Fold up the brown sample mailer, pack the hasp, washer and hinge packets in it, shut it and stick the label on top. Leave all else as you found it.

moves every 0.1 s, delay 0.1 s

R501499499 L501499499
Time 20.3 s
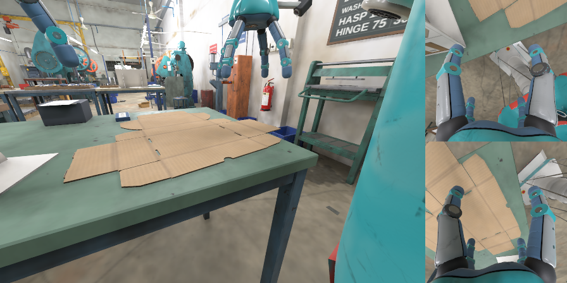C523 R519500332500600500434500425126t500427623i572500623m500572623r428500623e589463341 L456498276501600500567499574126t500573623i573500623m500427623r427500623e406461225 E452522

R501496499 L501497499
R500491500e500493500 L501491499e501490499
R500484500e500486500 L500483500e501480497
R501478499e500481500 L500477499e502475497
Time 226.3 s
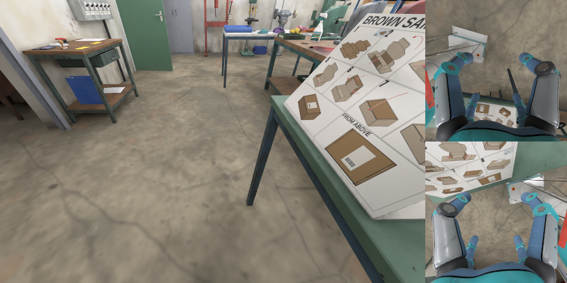C540 R561487300500600500414500449107t500439623i560500623m500560623r439500623e626453273 L442488298501600500413501550100t500557623i557500623m500443623r443500623e377453271 E500540

R505499498500501500500 L504498500 B533548425
B538545418
B544542409
B549539400
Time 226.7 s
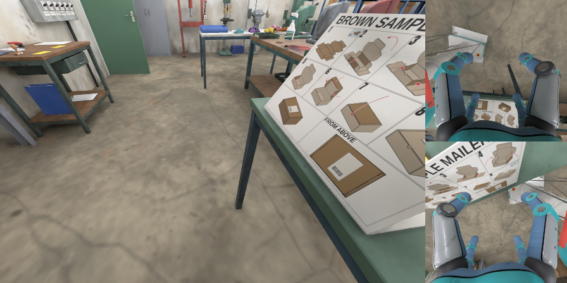C540 R561487299500600500413500450107t500439623i560500623m500560623r439500623e626453273 L442488298501600500413500550100t500557623i557500623m500443623r443500623e377453271 E500540

R502500501 L503499501 B552536394
B553532392
B554528392
R501499499 B555523392
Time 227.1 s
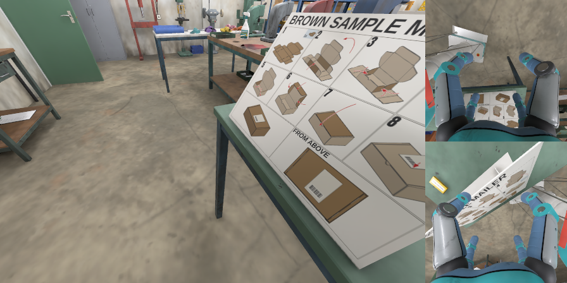C540 R562487299500600500413500450107t500439623i560500623m500560623r439500623e626453272 L442488298500600500413500550100t500557623i557500623m500443623r443500623e377453271 E500540

R502499500 B555519391
B554515393
B552511398
L501498499 B549507403
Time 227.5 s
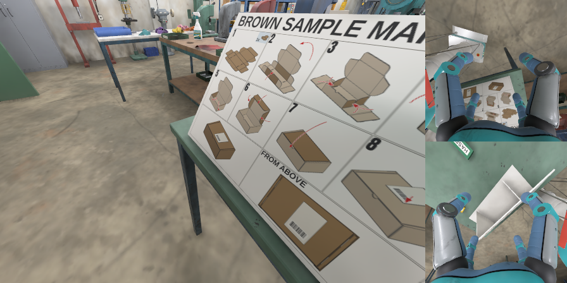C540 R562487299500600500413500450107t500439623i560500623m500560623r439500623e626453272 L442488298500600500413501550100t500557623i557500623m500443623r443500623e377453271 E500540

B546504409
R501499499 B543501415
B537498426
B531496441
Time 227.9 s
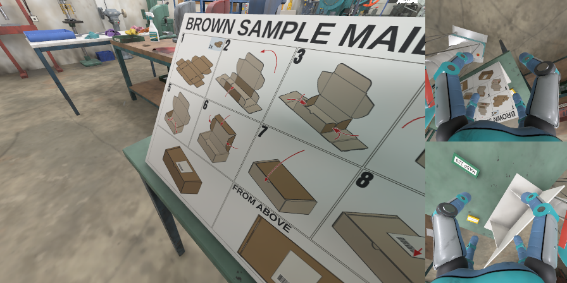C540 R562487299500600500413500450107t500439623i560500623m500560623r439500623e626453272 L443488298500600500413501550100t500557623i557500623m500443623r443500623e377453271 E500540

B525494460
R499498499 L499499498 B518492478
B510491494
R498498497 L498498496
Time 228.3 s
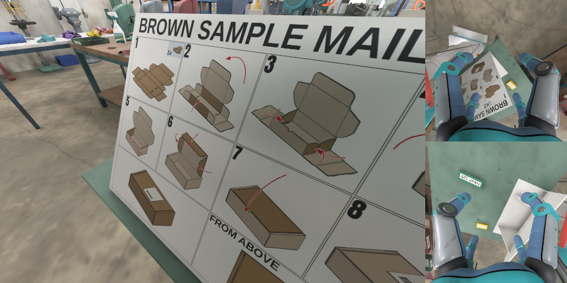C541 R562487299500600500413500450107t500439623i560500623m500560623r439500623e625453271 L442488298500600499413501550100t500557623i557500623m500443623r443500623e377453270 E500540

hold
R500498498
hold
hold
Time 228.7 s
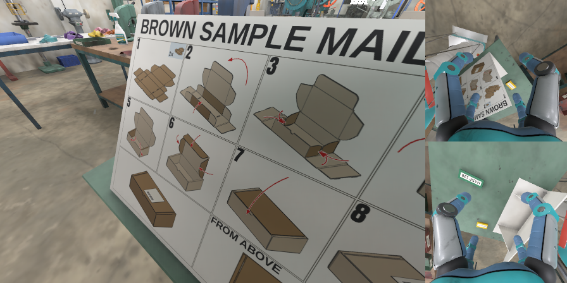C540 R562487299500600500413500450107t500439623i560500623m500560623r439500623e625453272 L442488298500600500413500550100t500557623i557500623m500443623r443500623e377453271 E500540

hold
hold
hold
hold
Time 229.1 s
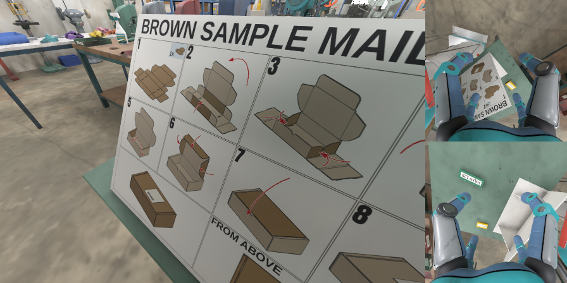C540 R562487299500600500413500450107t500439623i560500623m500560623r439500623e625453272 L442488298500600500413500550100t500557623i557500623m500443623r443500623e377453271 E500540

R505499499 B500500500
R530500495500502500500
R557502492500504500500
R569505488500505500500
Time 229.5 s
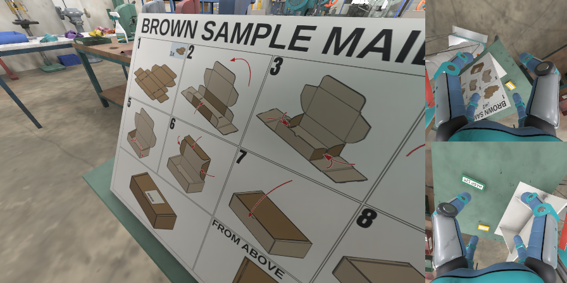C540 R574488298500600500412500453107t500439623i560500623m500560623r439500623e634453262 L442488298500600500413501550100t500557623i557500623m500443623r443500623e377453271 E500540

R568508488500505500500
R565510490500504499500
R563512492500504499500
R562514491500505499500
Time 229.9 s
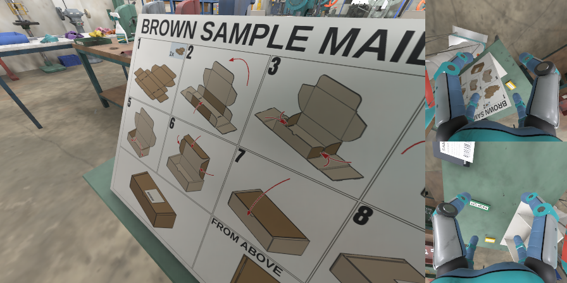C540 R602492294500600500409500459107t500439623i560500623m500560623r439500623e644450237 L442488298500600500413501550100t500557623i557500623m500443623r443500623e377453271 E500540

R560516490500504499500
R557517491500504499500
R555518492500504500500
R552520492500504500500
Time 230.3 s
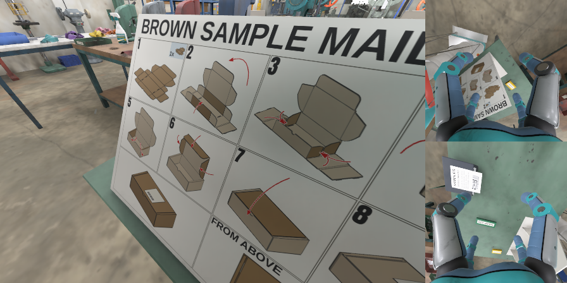C540 R627500291499600499406499465107t500439623i560500623m500560623r439500623e645445222 L442488298500600500413500550100t500557623i557500623m500443623r443500623e377453271 E500540

R550521491500503499500
R548522491500503499500
R546524492500503499500
R544528493500503499500
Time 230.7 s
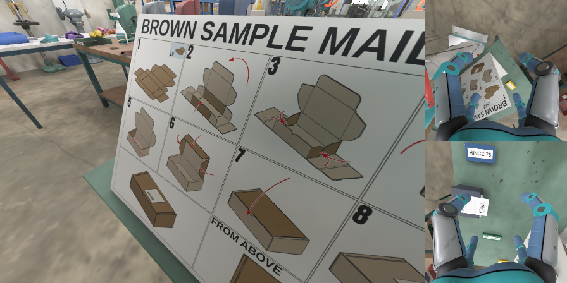C540 R648510288500600499405500470107t500439623i560500623m500560623r439500623e645444218 L442488298500600500413500550100t500557623i557500623m500443623r443500623e377453271 E500540

R542532493500503500500
R541536493500503500500
R539539493500503499500
R537541493500503499500
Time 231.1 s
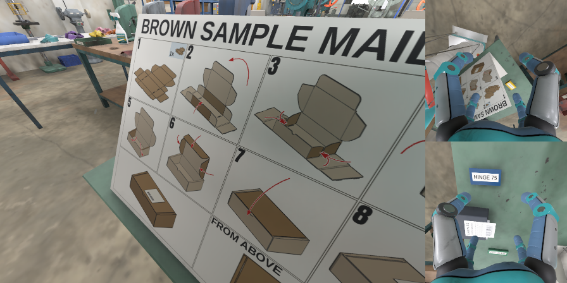C540 R666526286500600499403499474107t500439623i560500623m500560623r439500623e646449221 L442488298500600500413500550100t500557623i557500623m500443623r443500623e377453271 E500540

R535543494501503499500
R533546494e504524518
R529544494500502500500
R517526497
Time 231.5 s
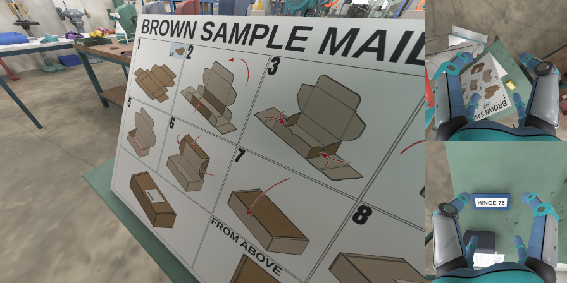C540 R680546284499600500403499478107t500439623i560500623m500560623r439500623e648460229 L442488298500600500413500550100t500557623i557500623m500443623r443500623e377453271 E500540

R506509497
hold
R500498500500500499500
hold
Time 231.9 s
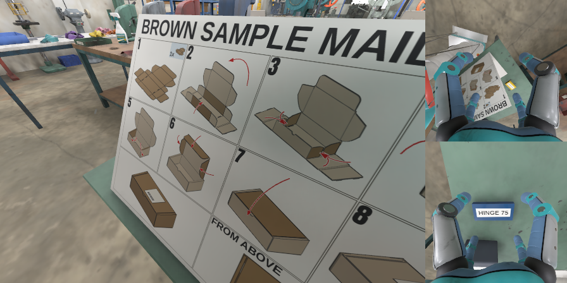C540 R682548284500600500402500478107t500439623i560500623m500560623r439500623e648461230 L442488298500600500413500550100t500557623i557500623m500443623r443500623e377453271 E500540

hold
R497510504
R495521508
R495524509500499500500
